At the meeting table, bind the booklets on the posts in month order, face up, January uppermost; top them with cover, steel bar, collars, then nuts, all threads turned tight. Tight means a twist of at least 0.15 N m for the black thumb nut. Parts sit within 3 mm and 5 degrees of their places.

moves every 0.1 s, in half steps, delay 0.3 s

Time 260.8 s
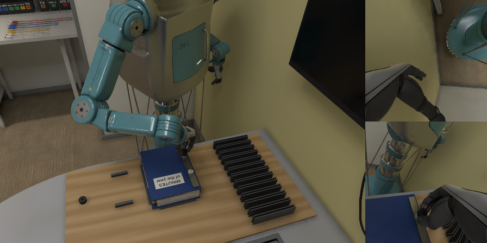C541 R507685425500600500561500580017t515529624i524561625m506563625e430643429 L540702581447559561435425515096t515512623i521394624m504394625e507634609

R500498500
hold
hold
hold
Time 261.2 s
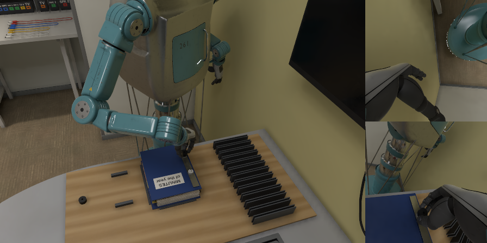C541 R507687425500600500561500580017t515530624i524561625m506563625e430643429 L540702581447559561435425515096t515512623i521394624m504394625e507634609

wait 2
R500500500500514500500t501513496i498491497m500495498
R500500500500532500500t501514496
R498500501500558500500
R501500502500580500500i498490497e459516575
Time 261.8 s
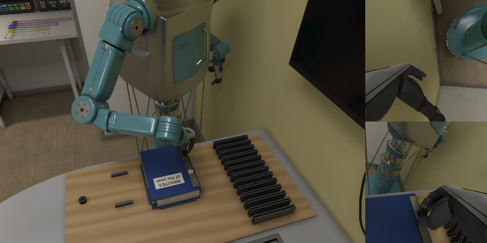C541 R507687425500600500561500579017t515530624i524561625m506563625e430643429 L540702581447559561435425515096t515512623i521394624m504394625e507634609

R501500502500598500500t502514496
R501500502498606501500e481532626
R501500502498610501500
R501500502500610500500
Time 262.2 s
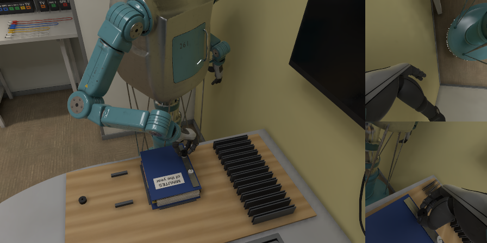C541 R507687425500600501590500543017t514530624i524561625m506563625e423645438 L540702581447559561435425515096t515512623i521394624m504394625e507634609

R501500502500610500500e536520629
R501500502498610501500t503511497i499493498m500496499e537512593
R501500502498604501500t501504499i500498499m500498499e538510562
R501500502500586500500t500499500i500501500m500501500e532510528
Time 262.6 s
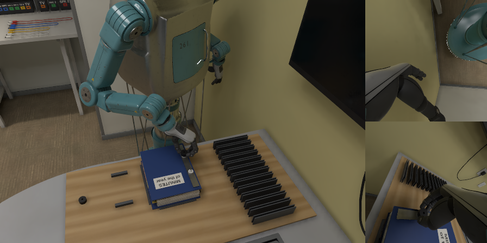C541 R507687425500600500597500475017t514530624i524561625m506563625e424652466 L540702581447559561435425515096t515512623i521394624m504394625e507634609

R501500502500526500500t500498500e486498465
R501500502498462501500t500498500i499501500m500501500
R500502500500420500500t500498500i500502500m500502500
R500502500500400500500t500497500i500503500m500503500
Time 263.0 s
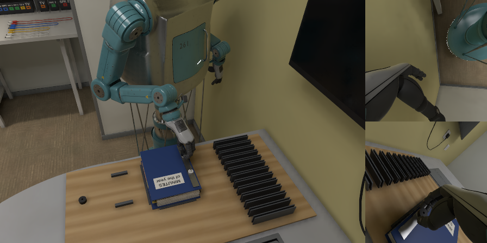C541 R507687425500600500553500415020t514529624i525563626m506564625e431654480 L541702581447559561435425515096t515512623i521394624m504394625e507635609

R500500500500388500500t500498500
R500498500502384499500t501499500i500503500m500501500
R499500498503384500500e500396326
R499500496503386500500e530418363
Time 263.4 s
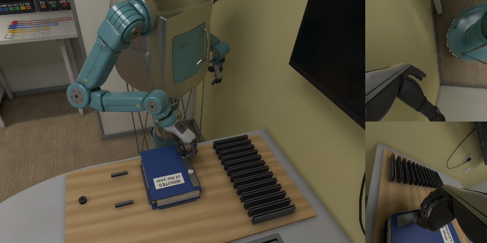C541 R507687425500600499591500459025t514526624i524565626m506567625e417647457 L540702581447559561435425515096t515512623i521394624m504394625e507634609

R499498496502388499500
R499498496502386499500e569496439
R502498499502384499500
R503498500502384499500
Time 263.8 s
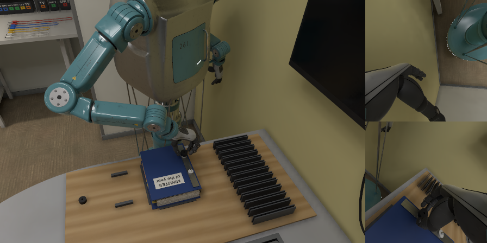C541 R507687425499600499592501540027t515526624i524567626m506567625e415627422 L540701581447559561435425515096t515512623i521394624m504394625e507635609

R503498500500384500500
R503500500501384502500
R503500500501388502500t500505500i499495500m500495500
R503498500500394500500e589498482
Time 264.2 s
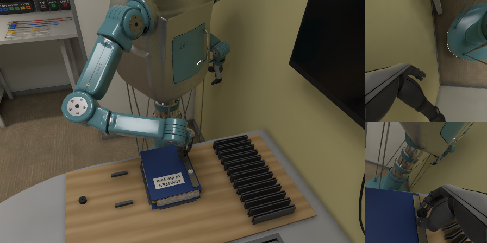C541 R507687425501600500533500594027t515526624i524567626m506567625e431629412 L540702581447559561435425515096t515512623i521394624m504394625e507635609

R503498500498442501500e550474474
R501500502498518501500t500503499m500500499
R498502501500580500500t501508498i499495498m500498498
R498500501500606500500t502513496i499493497m500495497
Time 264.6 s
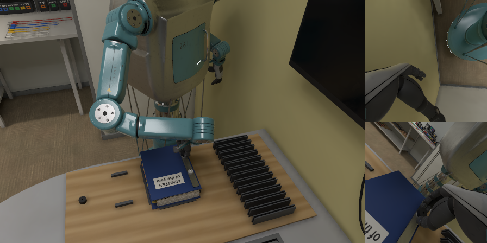C541 R507687425501600500465500594021t515528624i524564626m506564625e450632408 L540701581447558561435425515096t515512623i521394624m504394625e507634609

R498500501500612500500t503515496i499493498m500495498
R498500501500614500500i499493498m500495499
R498500501502616499500
R498500501500616500500
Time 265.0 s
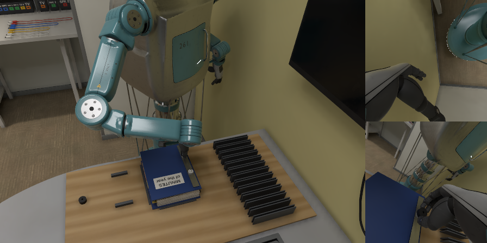C541 R507687425500600499513501599018t514530624i523563625m506562624e442627407 L540702581447559561435425515096t515512623i521394624m504394625e507634609

R500500503500614500500t504514496e427482536
R501500504502608499500i499492498m500495498e433530570
R501500507500606497500e443568602
R502500506500610497500e463596635
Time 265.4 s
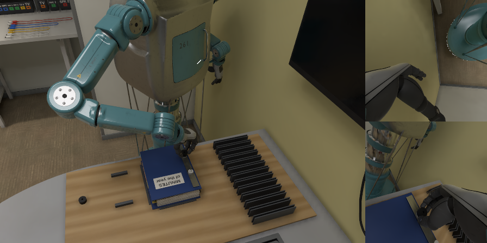C541 R507687424499600499582502558017t514530624i523563625m506562624e423619410 L540702581447559561435425515096t515512623i521394624m504394625e507634609

R501500504499616498500
R500498503499618498500
R501498502500616500500t503509498i500497499m500497499
R501500502500610500500t501501500i500499500m500499500
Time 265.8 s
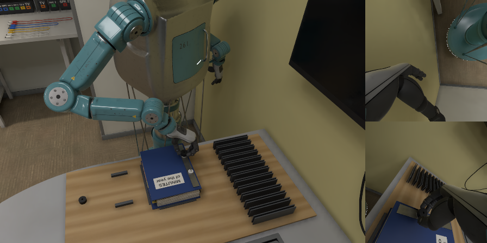C541 R507687425500600500600500495017t513529624i523562625m506561624e412630429 L540701581447559561435425515096t515512623i521394624m504394625e507635609

R502498503500588500500t500499500i500501500m500501500
R502498503500550500500t500498500m500501500
R501500502t501498500i500502500m500501500
Rt501498500i500503500m500501499
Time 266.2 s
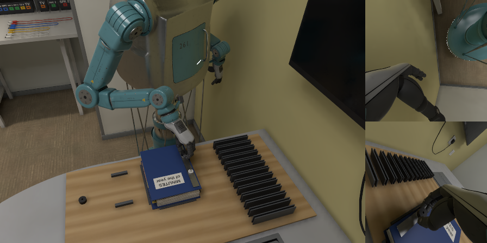C541 R507687425500600500565500424018t513529624i524562625m506562624e422650463 L540701581447559561435425515096t515512623i521394624m504394625e507634609

Rm500501499
R500500500498486501500m500501499
R500500500498450501500
R499500498500414500500
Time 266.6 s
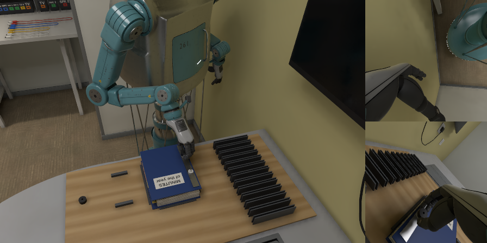C541 R507687425500600500547500412024t513526624i524565625m506565624e428654472 L540701581447559561435425515096t515512623i521394624m504394625e507634609

R497500500502396499500t501500500i500501500m500501501
R500500500502388499500i500502500m500502501
R500500500502384499500t501500500
R499498498502386499500t501500500
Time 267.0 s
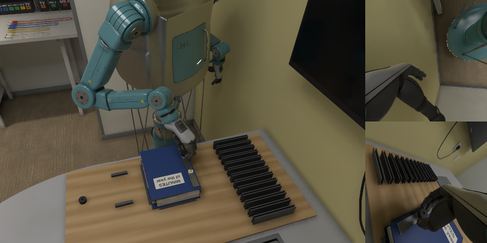C541 R507687425500600499579500439025t513526624i524566625m506566624e420649460 L540702581447559561435425515096t515512623i521394624m504394625e507635609

R499498496502392499500e534404368
R499498493500396500500
R499498496500392500500
R500498497502388499500
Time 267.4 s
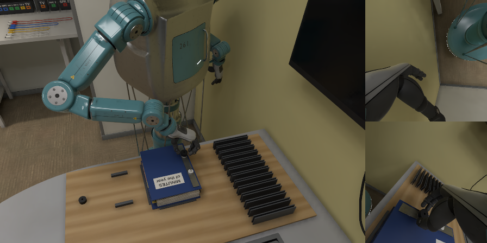C541 R507687425500600500599501516027t514526624i524568625m506567625e413627424 L540701581447558561435425515096t515512623i521394624m504394625e507635609

R503498500504384499500
R503498500503384500500
R503498500500384500500
R501500502500386500500t501503500i500497500m500498501
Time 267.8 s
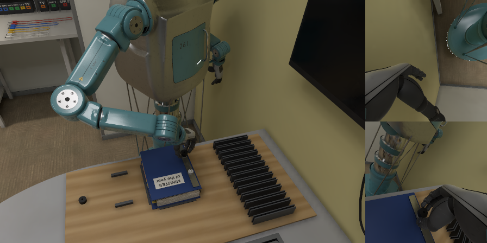C541 R507687425500600499559500581027t514526624i524568625m506567625e424622411 L540702581447559561435425515096t515512623i521394624m504394625e507635609

R501500502498392501500t501504500i500495500m500496501
R502498499498416501500t500504500i500495500m500496500e571500488
R502498499498488501500t500499500i500499500m500499500
R500500500498558501500t500504499i499498499m500499499
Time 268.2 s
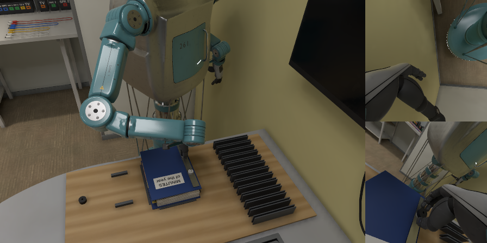C541 R507687425501600501481500598025t515527624i524566625m506567625e444630408 L540702581447559561435425515096t515512623i521394624m504394625e507634609

R498502501500598500500t501509497i499495498m500496498
R500500500500612500500t501507499i499497499m500497499
R500500500501616502500
R500500500500614500500t502507498i500497499m500498499
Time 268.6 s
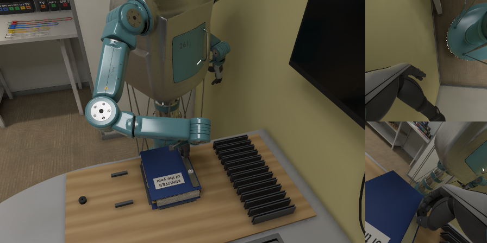C541 R507687425500600500485500599020t515529624i524564625m506564625e448629407 L540702581447559561435425515096t515512623i521394624m504394625e507634609

R498500501500612500500t502509498i500496499
R498502501499610498500t502511497i499495498m500496498e425460520
R501500504500606497500t503512497i499494498e433496544
R502500506500604497500i499493498m499495498e440550586
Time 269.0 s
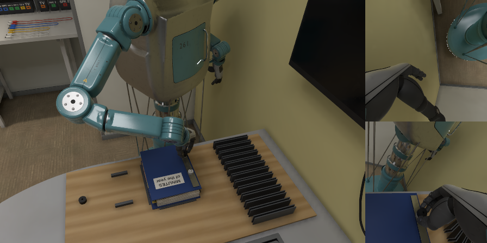C541 R507687425499600499562501578018t514530624i524564625m506563625e429623409 L540702581447559561435425515096t515512623i521394624m504394625e507634609

R504500505502608499500e453590625
R501500502500614500500t504513496i499495499
R501500502499618498500t505514496
R501500502497618500500t504512497i499496499m500497499
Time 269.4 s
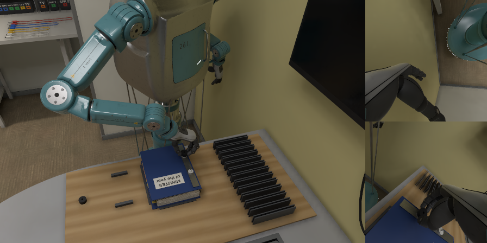C541 R507687425500600500599500514018t513530624i524562624m506562624e415623419 L540701581447559561435425515096t515512623i521394624m504394625e507635609

R501498502498612501500t502505499i500498499m500499499
R501498502500600500500t500499500i500500499m500501500
R501500502500538500500t500498500i500501500
R501500502498460501500t500498500i500501500m500501500
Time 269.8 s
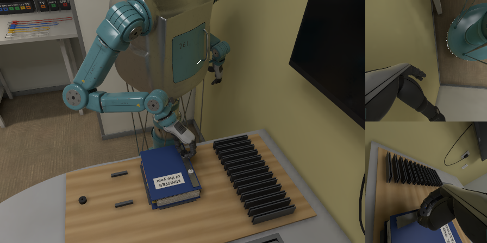C541 R507687425500600500578500437018t513530624i524563625m506562624e415645452 L540702581447559561435425515096t515512623i521394624m504394625e507634609

R499500498498410501500t500498500i500502500m500501500
R499500498500392500500t500499500
R501500502502386499500i500501500
R501500502502384499500
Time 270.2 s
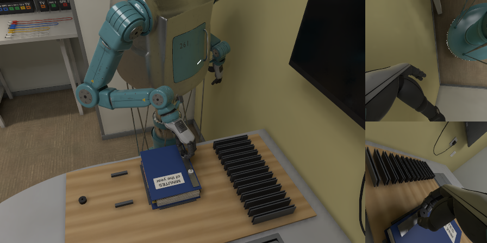C541 R507687425500600500573500432022t513527624i524564625m506564624e422650463 L540702581447559561435425515096t515512623i521394624m504394625e507634609

R499500498502390499500e521392350
R498500494500396500500e542430394
R499500496500394500500
R500498497503388500500t501500500m500501500
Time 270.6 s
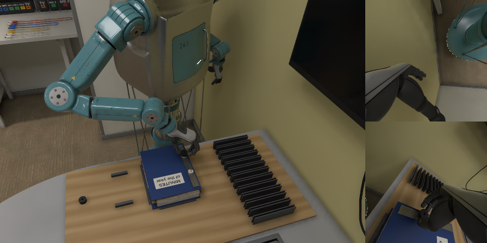C541 R507687425500600499600500507024t513526624i524566625m506565624e412630429 L540702581447559561435425515096t515512623i521394624m504394625e507634609

R503498500503386500500i500501500m500502500
R502498503503384500500
R501498502502384499500
R503500500500384500500t502500501i500502501m501501501
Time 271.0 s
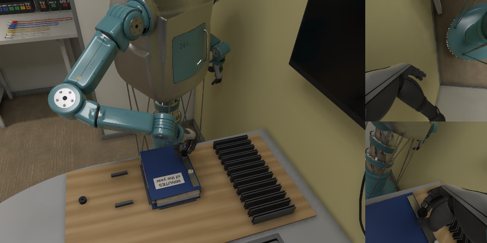C541 R507687424500600499567501575024t513526624i524566625m506565624e422622412 L540702581447559561435425515096t515512623i521394624m504394625e507635609

R501500502500390500500t501504501i500497501m501497501
R501500502498396501500e585508490
R500500500498450501500t500505500i500495500m500495500e544492489
R503500500498526501500t500505498i500499499m500500499
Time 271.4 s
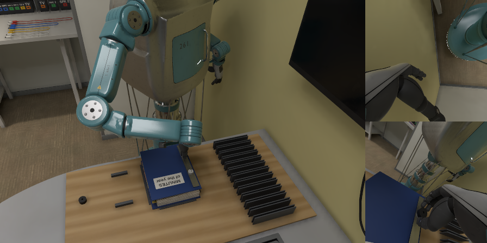C541 R507687425501600500490500600026t514526624i524568625m506567625e442629408 L540702581447559561435425515096t515512623i521394624m504394625e507635609

R501502502500584500500t501510496i499497498m500498498
R498502501500608500500t502514495i499495498m499495497
R498500501500614500500t502514496
R500500503500614500500t502514496i499494498m500494498
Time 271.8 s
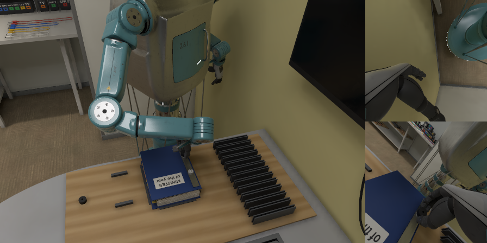C541 R507687425500600500476500597020t515529625i524564625m507565625e450629406 L541702581447559561435425515096t515512623i521394624m504394625e507634609

R500500503502614499500e409462520
R498500501500612500500t503514496
R500500503500608500500i499495499e430476531
R504498505500604497500e438522563
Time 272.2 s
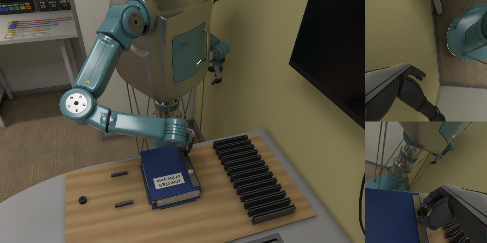C541 R507687425499600499554501584018t514530624i524563624m506564624e431624409 L540702581447559561435425515096t515512623i521394624m504394625e507634609

R502498506500606497500e445564598
R502500503499610498500
R501500502499614498500e493612665
R501498502499618498500
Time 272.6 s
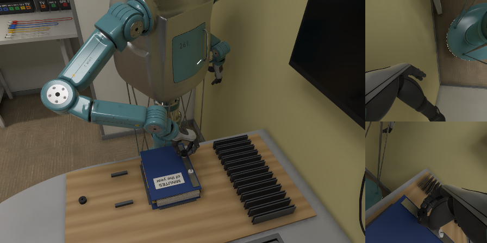C541 R507687425499600500597501523018t514530624i524563625m507563624e416621416 L540702581447559561435425515096t515512623i521394624m504394625e507634609

R501498502498616501500t503509498i500498499m500497499
R503500500498608501500t500501500i500499500m500499500
R503498500498588501500t500499500i500501500m500501500
R501498502498550501500t500499500
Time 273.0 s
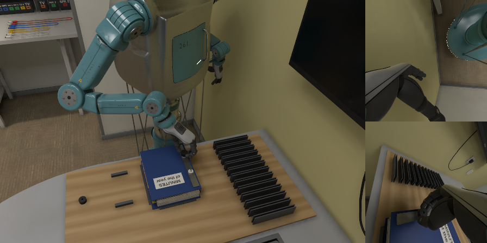C541 R507687425500600501589500454018t513530624i524563625m507564624e413642447 L540701581447559561435425515096t515512623i521394624m504394625e507634609

Rt501498500i500502500m500502500
Ri500502500
R500500500500500500500
R500500500500486500500
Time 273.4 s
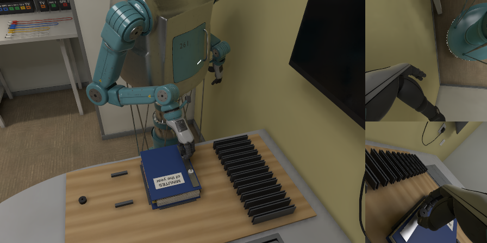C541 R507687425500600500547500412022t513528624i524564625m507566625e428654472 L541702581447559561435425515096t515512623i521394624m504394625e507634609

R500500500500450500500i500501500
R499500498500416500500t501499500i500501500m500501500e417448380
R499500498500396500500i500502500
R500500500502386499500t501499500
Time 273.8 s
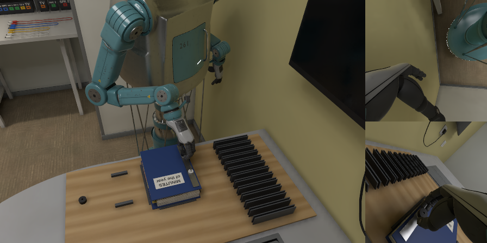C541 R507687425500600500554500416024t514527624i524565625m507567625e428653471 L541702581447559561435425515096t515512623i521394624m504394625e507634609

R501500502502384499500
R500500500502386499500
R498498497503392500500e534406370
R497498492501396502500
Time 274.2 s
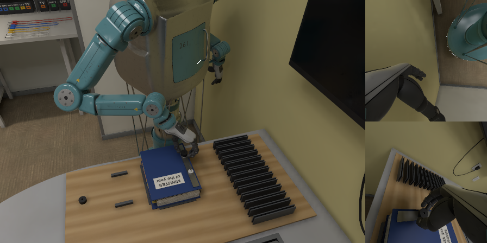C541 R507687425500600499597500476026t514526624i524567625m507567625e413639442 L540702581447559561435425515096t515512623i521394624m504394625e507634609

R499498496502392499500
R500498497502386499500
R503498500503384498500
R504498502503384500500
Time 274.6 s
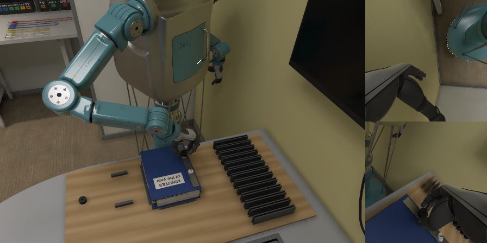C541 R507687425499600499586502551027t515526624i524568625m507567625e418621415 L540702581447559561435425515096t515512623i521394624m504394625e507634609

R501498502501384502500
R502498499500386500500t500503500i500499500m500497500
R502500499500392500500t500505500i500497500m500496500
R500500500498416501500m500496500e570500486
